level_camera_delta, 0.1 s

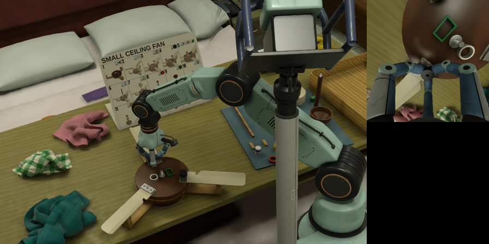R -172 1212 1211, 1 100 0, -84 1 -55, 20, tips 0 -18 131, 16 8 132, -16 10 132. Base. Camera 1290, -4 65 76, 100 6 0

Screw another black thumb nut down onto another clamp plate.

R500500501500556500485t500504498i492496495m508494495 B500500500
